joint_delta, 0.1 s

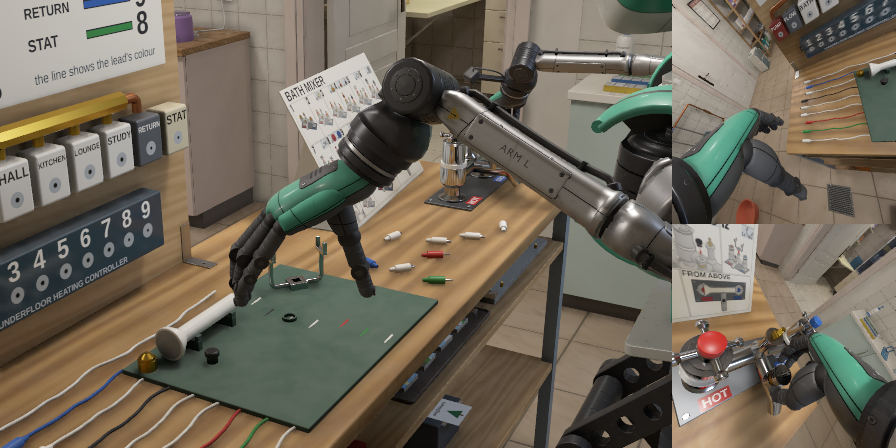R joints 70 83 -68 87 55 -68 63, 500 -595 107, -1 0 -100, 61 -79 -1, 38, tips 15 20 124, 23 73 125, 6 73 125, -10 41 61, -22 40 55. L joints 101 121 -68 129 83 -82 36, 312 494 273, 1 0 -100, -88 -47 -1, 96, tips 15 12 123, 21 -106 124, 4 -106 125, -13 -107 122, -28 -104 102. Torso joints 269. Base. Camera -103 1175 648, 46 -81 -36, -87 -49 0

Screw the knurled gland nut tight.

R484536504501580603336501t500500500i500500500m500500500r500501504l500500502 L499499500499499500500500
